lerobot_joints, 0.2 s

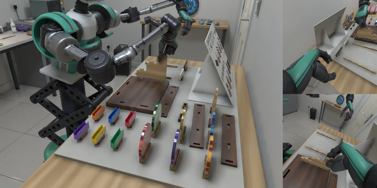R joints 88 26 -58 89 104 -87 -20, 480 10 152, -27 1 -96, 6 100 -1, 3, tips 14 37 125, 24 54 126, 6 56 125, -10 43 56, -22 42 51. L joints 86 79 -52 76 120 -89 -26, 500 429 189, -22 -31 -92, -82 57 0, 40, tips 15 -19 125, 23 -74 125, 6 -74 125, -10 -40 66, -22 -39 59. Torso joints 161. Base. Camera 717 -1011 501, -27 84 -46, 95 31 1
{"right_j1.pos": 87.6, "right_j2.pos": 26.3, "right_j3.pos": -57.5, "right_j4.pos": 88.8, "right_j5.pos": 103.6, "right_j6.pos": -87.5, "right_j7.pos": -20.2, "right_grip.pos": 3, "right_thumb_x.pos": 14.3, "right_thumb_y.pos": 37.3, "right_thumb_z.pos": 124.5, "right_index_x.pos": 23.9, "right_index_y.pos": 54.4, "right_index_z.pos": 125.5, "right_middle_x.pos": 5.8, "right_middle_y.pos": 55.7, "right_middle_z.pos": 124.8, "right_ring_x.pos": -10.2, "right_ring_y.pos": 42.7, "right_ring_z.pos": 56.2, "right_little_x.pos": -21.9, "right_little_y.pos": 41.8, "right_little_z.pos": 51.3, "left_j1.pos": 85.5, "left_j2.pos": 79.1, "left_j3.pos": -52.2, "left_j4.pos": 76.4, "left_j5.pos": 119.9, "left_j6.pos": -89.2, "left_j7.pos": -26.2, "left_grip.pos": 42, "left_thumb_x.pos": 14.8, "left_thumb_y.pos": -19.0, "left_thumb_z.pos": 124.6, "left_index_x.pos": 23.4, "left_index_y.pos": -73.8, "left_index_z.pos": 125.4, "left_middle_x.pos": 6.2, "left_middle_y.pos": -74.2, "left_middle_z.pos": 125.3, "left_ring_x.pos": -9.7, "left_ring_y.pos": -40.5, "left_ring_z.pos": 66.0, "left_little_x.pos": -21.7, "left_little_y.pos": -38.9, "left_little_z.pos": 59.3, "t1.pos": 161.2, "forward.pos": 0.0, "left.pos": 0.0, "turn_left.pos": 0.0}

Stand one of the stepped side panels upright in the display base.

{"right_j1.pos": 87.2, "right_j2.pos": 26.4, "right_j3.pos": -57.7, "right_j4.pos": 88.9, "right_j5.pos": 103.3, "right_j6.pos": -87.2, "right_j7.pos": -20.4, "right_grip.pos": 0, "right_thumb_x.pos": 16.9, "right_thumb_y.pos": 57.8, "right_thumb_z.pos": 116.7, "right_index_x.pos": 21.3, "right_index_y.pos": 43.3, "right_index_z.pos": 121.2, "right_middle_x.pos": 5.1, "right_middle_y.pos": 47.2, "right_middle_z.pos": 120.4, "right_ring_x.pos": -10.5, "right_ring_y.pos": 42.2, "right_ring_z.pos": 55.9, "right_little_x.pos": -21.3, "right_little_y.pos": 41.3, "right_little_z.pos": 51.6, "left_j1.pos": 85.5, "left_j2.pos": 79.2, "left_j3.pos": -52.2, "left_j4.pos": 76.4, "left_j5.pos": 119.9, "left_j6.pos": -89.2, "left_j7.pos": -26.2, "left_grip.pos": 42, "left_thumb_x.pos": 14.7, "left_thumb_y.pos": -18.8, "left_thumb_z.pos": 124.6, "left_index_x.pos": 23.3, "left_index_y.pos": -73.8, "left_index_z.pos": 125.4, "left_middle_x.pos": 6.2, "left_middle_y.pos": -74.2, "left_middle_z.pos": 125.2, "left_ring_x.pos": -9.8, "left_ring_y.pos": -40.6, "left_ring_z.pos": 65.7, "left_little_x.pos": -21.5, "left_little_y.pos": -38.9, "left_little_z.pos": 59.3, "t1.pos": 161.2, "forward.pos": 0.0, "left.pos": 0.0, "turn_left.pos": 0.0}
